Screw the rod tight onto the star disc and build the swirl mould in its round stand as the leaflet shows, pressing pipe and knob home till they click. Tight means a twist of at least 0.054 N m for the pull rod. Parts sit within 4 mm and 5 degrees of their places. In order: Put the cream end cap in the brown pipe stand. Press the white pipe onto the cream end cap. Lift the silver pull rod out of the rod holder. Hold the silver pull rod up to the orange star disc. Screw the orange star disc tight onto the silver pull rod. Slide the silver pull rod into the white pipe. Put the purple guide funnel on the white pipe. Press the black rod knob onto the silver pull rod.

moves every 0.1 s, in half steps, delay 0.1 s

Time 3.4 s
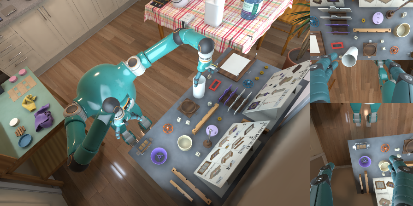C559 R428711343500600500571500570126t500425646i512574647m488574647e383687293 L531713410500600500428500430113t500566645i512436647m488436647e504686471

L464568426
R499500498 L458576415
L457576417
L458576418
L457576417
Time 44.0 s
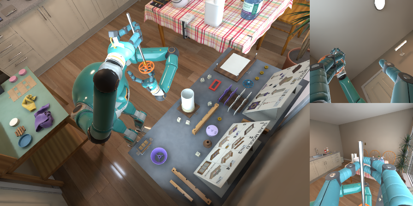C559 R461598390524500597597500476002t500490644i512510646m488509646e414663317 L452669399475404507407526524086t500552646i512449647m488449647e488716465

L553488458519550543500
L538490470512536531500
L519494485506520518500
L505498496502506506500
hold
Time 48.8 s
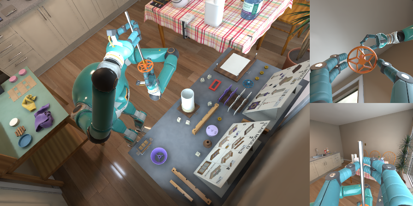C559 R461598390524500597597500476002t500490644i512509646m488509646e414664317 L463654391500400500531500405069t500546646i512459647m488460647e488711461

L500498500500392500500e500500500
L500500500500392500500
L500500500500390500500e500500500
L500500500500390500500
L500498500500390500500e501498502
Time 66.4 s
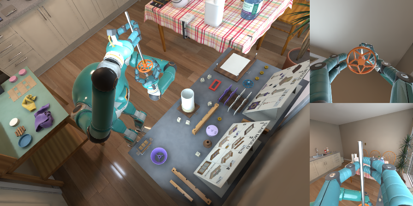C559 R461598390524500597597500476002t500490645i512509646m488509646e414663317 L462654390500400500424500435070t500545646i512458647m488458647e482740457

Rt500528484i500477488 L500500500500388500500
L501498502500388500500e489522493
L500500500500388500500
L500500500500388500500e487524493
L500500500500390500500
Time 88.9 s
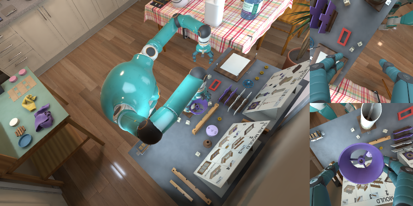C559 R517708378500600499579500562097t500440645i512555646m488555646e472654315 L538738469500600500402500522085t500552646i512449647m488449647e501701531

R480486613503458500500e543496568
R480486613501460502500
R482488609500462500500
R484500589500474500500
R488506563
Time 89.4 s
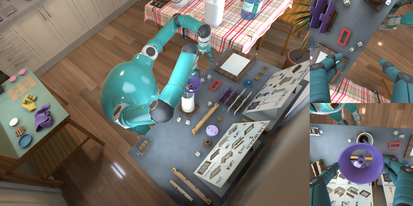C559 R511706405500600499556501583097t500440645i512555646m488555646e482653335 L538739470500600500402500522085t500552646i512449647m488449647e501701531

R495506532503498500500e503496523
hold
R500500500
hold
R497500500
R484508505
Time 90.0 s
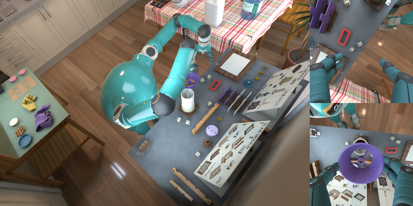C559 R511707408500600500556500583097t500440645i512555646m488555646e483652338 L538738469500600500402500522085t500552646i512449647m488449647e501701531

R472516510e505506496
R478518507e511514494
R492518503e513516497
R500516503e509512498
R500514500e506508498
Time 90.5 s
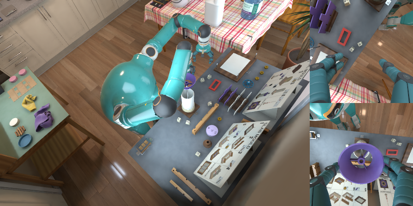C559 R507711409500600500556500583097t500440645i512555646m488555646e485655337 L538738469500600500402500522085t500552646i512449647m488449647e501701531

R500514500
R500514500
hold
hold
R500500500
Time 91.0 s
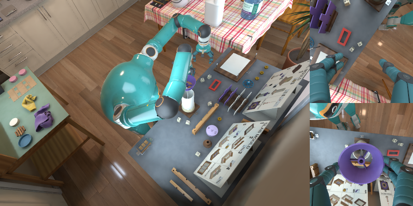C559 R507714409500600500556500583097t500440645i512555646m488555646e486656337 L538738469500600500402500522085t500552646i512449647m488449647e501701531

hold
R500502500
R500518500
R503536500
R503556500
R500570500e516522500
R501568502
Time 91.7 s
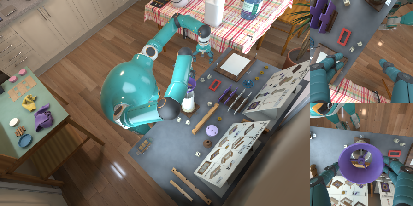C559 R507725409499600500556500583097t500440645i512555646m488555646e489660336 L538739469500600500402500522085t500552646i512449647m488449647e501701531

R501558502
R500544500
R500532500
R500524500
R500522500
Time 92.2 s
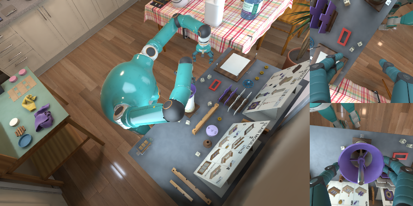C559 R507736409500600500556500583097t500440645i512555646m488555646e492665337 L538738469500600500402500522085t500552646i512449647m488449647e501701531

R500514500
R500504500499500498500
hold
hold
Rt500502500i500498500m500498500
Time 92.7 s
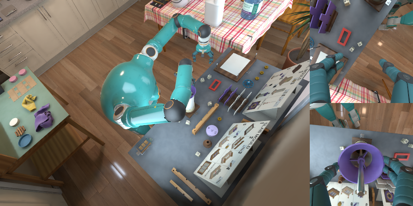C559 R507739409500600500556500583098t500440645i512555646m488555646e492666337 L538738469500600500402500522085t500552646i512449647m488449647e501701531

Rt500499500i500500501m500500501
Rt500498500i500502500m500502500
Rt500497500i500503500m500503500
Rt500497500i500504500m500504500
Rt500493500i500509500m500509500
Rt500496500
Rt500498501m500505500
hold
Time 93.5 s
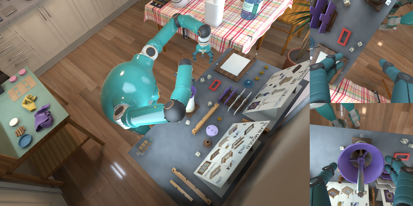C559 R507739409500600500556500583114t500434646i512565647m488565646e492666337 L538738469500600500402500522085t500552646i512449647m488449647e501701531

hold
Rt500501500
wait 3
R500474500t500508500i500492500m500491500
R500444500t500512500i500488500m500488500e483474498
R500412500i500488500m500488500e473460498
R498392494t500507500i500488500m500488500e471458495
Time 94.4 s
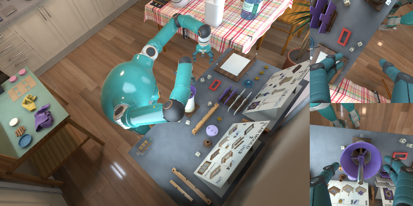C559 R507728409500600500556500583094t500444645i512555647m488555646e489661337 L538738469500600500402500522085t500552646i512449647m488449647e501701531

R500396464500504500500t500504500i500488500m500488500e465464472
R504418431501510502500t500504500i500488500m500488500e461476444
R506456401501512502500t500506500i500488500m500488500e462496420
R506488383500512500500t500508500i500495500m500495500e459510407
R506508375498512501500t500509500i500495500m500495500e455520405
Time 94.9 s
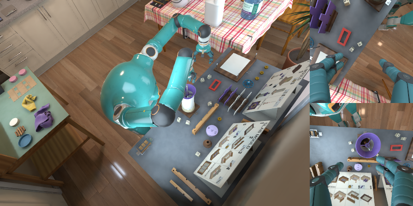C559 R508710393500600501561499579072t500450646i512540647m488540646e479657320 L538738469500600500402500522085t500552646i512449647m488449647e501701531

R507510377498514501500t500509500i500496500m500496500
R507510377498514501500t500509500
R506510378498512501500t500503500i500495500m500495500
R506510378497512500500t500512498i500488498m500488498e441526432
R507510377497512500500t500503500i500498500m500498500e439526439
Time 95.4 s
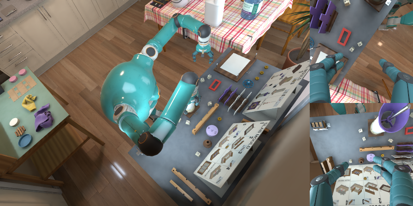C559 R510712360500600501570499571056t500461646i512534647m488534647e464665297 L538738469500600500402500522085t500552646i512449647m488449647e501701531

R506510378500512500500i500503500m500503500e442530446
R506512378500514500500t500497501i500506501m500506501e444532452
R506510375498514501500e446526461
R506510378498512501500
R506510378497512500500
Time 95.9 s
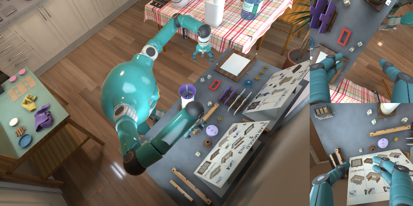C559 R512715326500600501579500562053t500464646i512534647m488534647e449673285 L538738469500600500402500522085t500552646i512449647m488449647e501701531

R507510377497512500500
R507510377500512500500
R506510378500514500500
R506510378497514500500e484508492
R507510380497512500500
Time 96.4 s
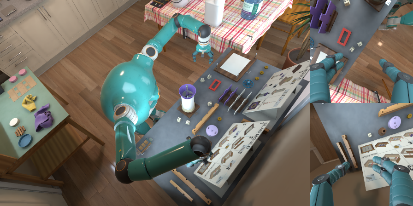C559 R515718289500600501586500551054t500464646i512535647m488535647e442678280 L538738469500600500402500522085t500552646i512449647m488449647e501701531

R506508383499512498500
R506512385498512501500
R507512393497510500500
R507518403497510500500
R506536408499512498500
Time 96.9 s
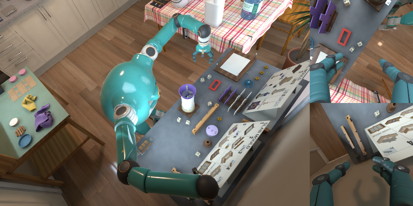C559 R517721259500600501591500542054t500464646i512535647m488535647e447681281 L538738469500600500402500522085t500552646i512449647m488449647e501701531

R507558413499512498500e531518506
R506586437497512500500e523522500
R507606464497512500500
R503618485497512500500
R502620496499512498500
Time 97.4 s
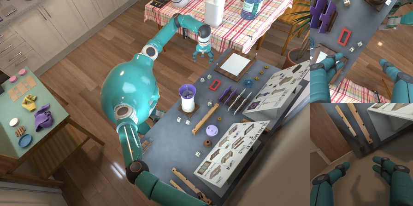C559 R518742245500600500595500532054t500464646i512535647m488535647e452688280 L538738469500600500402500522085t500552646i512449647m488449647e501701531

R502620499499512498500
R503618500499508498500
R501596502499504498500
R500568500e507518499
R500536500
